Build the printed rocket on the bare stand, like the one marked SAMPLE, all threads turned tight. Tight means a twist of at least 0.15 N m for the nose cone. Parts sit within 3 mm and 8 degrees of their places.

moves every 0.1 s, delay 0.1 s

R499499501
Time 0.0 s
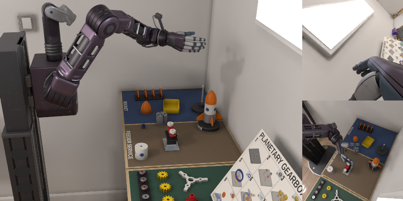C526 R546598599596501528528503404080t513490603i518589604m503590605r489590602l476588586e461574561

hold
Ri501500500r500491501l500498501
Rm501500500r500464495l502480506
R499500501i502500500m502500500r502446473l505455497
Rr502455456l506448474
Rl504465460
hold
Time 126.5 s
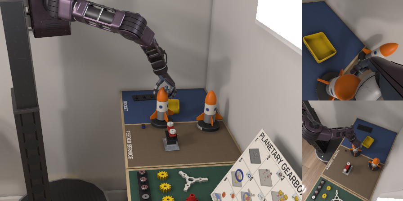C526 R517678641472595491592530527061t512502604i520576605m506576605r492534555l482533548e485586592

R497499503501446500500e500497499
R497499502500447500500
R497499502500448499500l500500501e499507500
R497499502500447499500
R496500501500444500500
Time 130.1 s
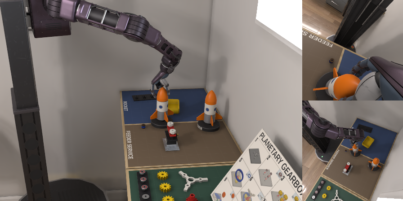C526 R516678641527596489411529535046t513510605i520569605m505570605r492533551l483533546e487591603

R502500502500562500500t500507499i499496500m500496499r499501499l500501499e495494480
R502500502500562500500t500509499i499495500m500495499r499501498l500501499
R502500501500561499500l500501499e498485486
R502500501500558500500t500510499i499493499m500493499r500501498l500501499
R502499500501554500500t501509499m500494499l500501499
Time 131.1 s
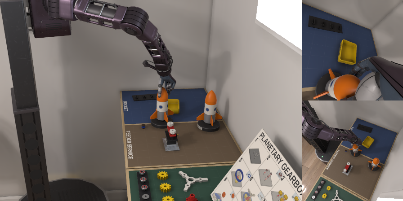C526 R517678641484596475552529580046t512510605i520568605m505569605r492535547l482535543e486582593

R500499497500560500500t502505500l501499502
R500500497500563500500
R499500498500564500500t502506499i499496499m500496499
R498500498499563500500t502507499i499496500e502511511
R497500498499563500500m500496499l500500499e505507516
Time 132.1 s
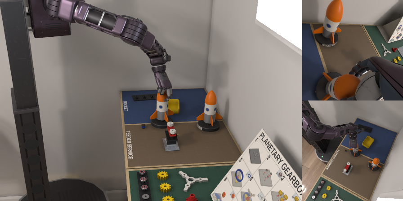C526 R517678640486596526547529417046t513510605i520569605m505569605r492535549l482534544e486592598

R497499502500531500500e505495513
R498499502500515500500
Rt501505500
R499499502500501501500
hold
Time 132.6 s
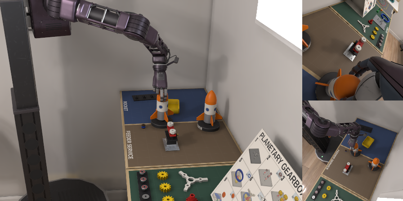C526 R516678640500596529504529404046t513510605i520569605m505569605r492535550l482534545e488590603

Rt501506500m500496500
Rt501504500i500497500m500497500
Rt500501500i500499500m500499500
R499500501500498500500t500499500i500501500m500501500
R500500501500488500500t500496500i500503500m500503500
R500500501500476500500t500494500i500505500m500505500
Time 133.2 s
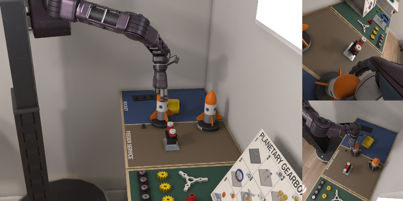C526 R516678640498596529505529404048t512510605i520570606m505571606r492535550l482534545e488590604

R501499502500459500500t500493500i500506500m500506500r500499502l500499502
R501499502500447500500i500504500m500504500r500499504e499490489
R501499501500440500500l500499503
R500500502500438500500r500499503l501499502e495495481
R500500503500438500500r500500502l501499502
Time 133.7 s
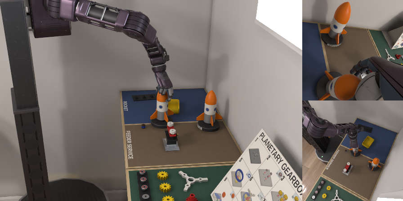C526 R517678641478596520570529435061t512503605i520576606m505576606r492534553l482533548e488587600

R499500503500438500500l500500501e493500480
R499499503500438500500r500500501l500500501
R499499503500438500500e493499483
R499499504501438500500l500500501
R498500503500439500500
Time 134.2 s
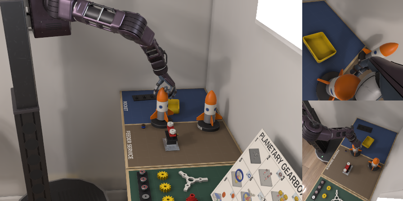C526 R517678641471595494594530518061t512502605i520576606m505576606r492534555l482532549e485586592

R498499503500444499500
R498499503500449499500
R497499502500451499500e498509498
R497499501500451500500
R495499499500448500500
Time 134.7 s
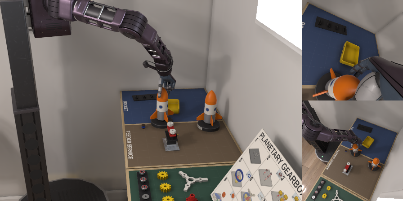C526 R517678642487596474544529585061t512502605i520576606m505576606r492534555l482533550e485585592

R495499500500444500500
R495500501500440500500
R496500501500438500500
R496500500500437500500
R497499498500436500500e506505521
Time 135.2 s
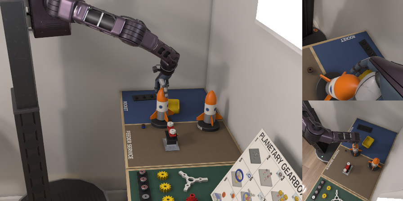C526 R516678641515596475450529582061t512502605i520576606m505576606r492534555l482533550e484593594

R497499498500437500500e507499522
R498499498500438499500
R498499498500437499500e505496517
R499500497499437500500
R500499497499438500500
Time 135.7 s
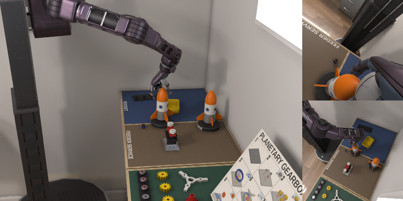C526 R516678641529596501404529499061t512502605i520576606m505576606r492534555l482533550e487594603

R500500498500448500500e503495508
R500499499500461500500
R499499500500478500500
R499499500500490500500
hold
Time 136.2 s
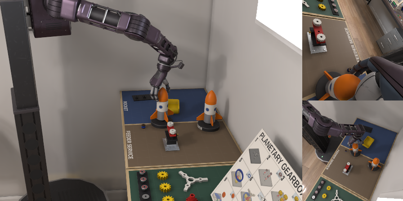C526 R516678640522596519426529439061t512502605i520576606m505576606r492534555l482533550e488591607

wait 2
Rt500503500i500496500m500495500
R499500501
R499500501500500499500t500503500
R499500501500502499500t500503500i500496500m500495500
R498499501500512500500t500503500i500496500
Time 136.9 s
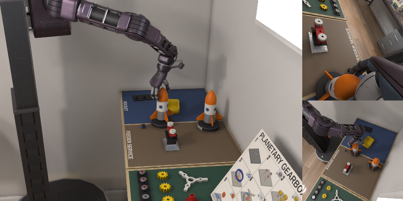C526 R516678640522596519427529438055t513505605i520573606m505572606r492534555l482533550e488591607

R498499502500525500500t500503500
R498499503500541500500t500503500i500501500m500500499
R498499504500553500500t500500499i499500500m500498500e498503493
R499499504500560500500t501513499i499493499m500492498r500500499l501500499e497502490
R500499504500561500500t502526495i499486498m499485496r500500497l501500498e496501486
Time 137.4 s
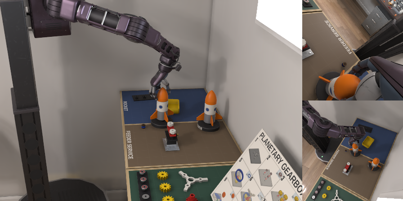C526 R516678641529596506407529480050t513508605i520571606m505571605r492534555l482533550e488593606

R500500503500562499500t502532492i499482497m499482495e496501483
R500500503500562500500t501524495i499487498m499487497l501500498
R501500503500563500500t501519497i499488499r500500498l501500498
R502500502500562500500t501513498i499491499m500490498r500500498e495494480
R502500502500562499500t501509499i499493500m500492499r500500498l500500498
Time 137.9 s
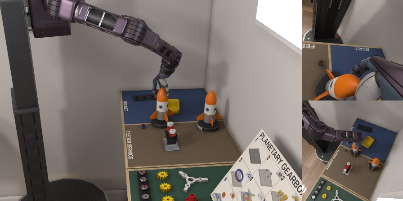C526 R516678641520596479434529569044t512511605i520568605m505568605r492534552l483533547e486593598

R502500501500562499500t501507500i499494500m500494500r500500498l500500498
R502500500501558500500t501505500i499496500m500495500r500500498e499485489
R502500499501555500500t500504500i500497500m500496500r499501499l500501499
R501500499500553500500t500503500l500501500e498492492
R500500499500552500500i500498500m500497500r499501501l500501501e492508486
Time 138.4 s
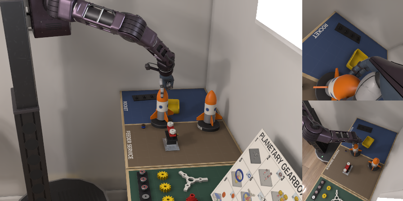C526 R517678641494596472522529593046t513509605i520568605m505568606r492534549l483533545e485587592

R500500498500553500500r500500502l500500502
R500500497500557500500t502507500i499497500m500495499
R500500497499561500500t502510499i499494499m500493498r500501500l500500499
R499500497500563500500t502509499r500501498
R499500497500563500500t501507500i500495500m500494499
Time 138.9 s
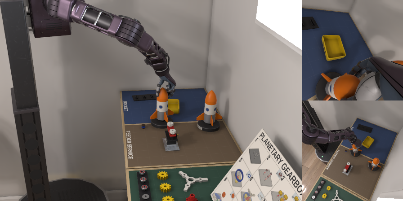C526 R517678641473596488587529540046t512510605i520569606m505568606r492534551l482533546e482591587

R498500497500563500500t501505500i500496500m500495500r500501498l500501499
R497500498499563500500t501504500i500497500m500496500r500500499e504509515
R496500498499563500500r500500501l500500501e508504520
R496500499499562501500t501504500i499498500e512494524
R495500500500563501500t501505500r500499502e514486527
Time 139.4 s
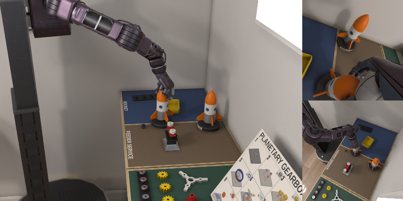C526 R517678640475596515584529455046t512509605i520568605m505568606r492535549l482534544e482596592

R495500500500559501500t502508499i499496500m500495499e514482528
R496500501499550500500t502510499i500495500m500494499r500500499l501500499e510487524
R497500502499535501500t502509499l500501498e506492517
R498499502499519501500t501507500m500495499r500500498
Rt501505500i499496500r500501499
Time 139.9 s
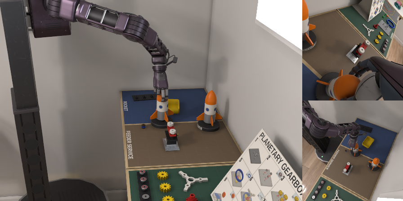C526 R517678640497596529514529405046t512510605i520568606m505568606r492535550l482534545e487591603

Rt502503500i499497500m500496499l501500501
Rr500500501l501499502
Rt502503500i500498500m500497500
Rt501501500i500499500m500498500l499500500
Rt500499500i500501500m500501500r500500499l500500499
R499500502500492500500t500497500i500502500m500502500
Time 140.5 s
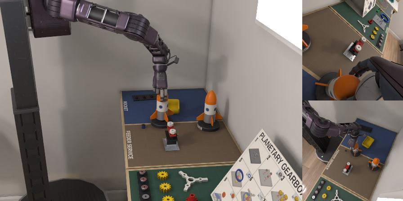C526 R517678640499596529504529404047t512509605i520569606m505569606r492535550l482534545e488590604

R499500502500481500500t500495500i500504500m500504500l500501499
R500500502500464500500t500494500i500507500m500507500r500500502l500500501e500492493
R501499502500450500500m500507500r500500502l500499503
R502499502500441500500i500503500m500504500r500498503l500499503
R501499502499438500500r500498503l500500503
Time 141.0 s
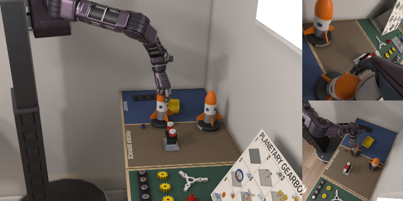C526 R517678641485596525551529419061t512503605i520576606m505577606r492535551l482534546e488588602

R500499503499438500500m500499500
R499499503500438500500r500500502e492502478
R499500503500437500500r500501502l501499502
R499500503500437500500r500501502e493503483
R499499503500437500500
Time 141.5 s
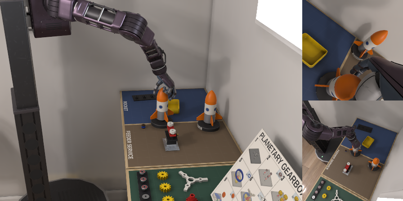C526 R517678641471596500596529502061t512502605i520576606m505576606r492534554l482533549e485587593

R498499504500438500500
R498499503500442499500
R498499503500448499500
R498499502500452500500e499504500
R497499502500451500500e494519494
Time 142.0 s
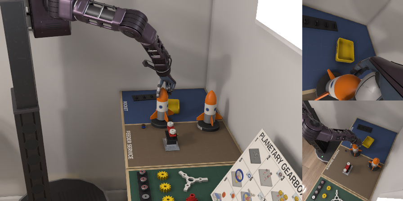C526 R517678641484596476554529579061t512502605i520576606m505576606r492534555l482533550e486584592

R495500500499449500500e492526493
R495500500500445500500
R496500500500442500500
R496500501500439500500
R496499500500438499500
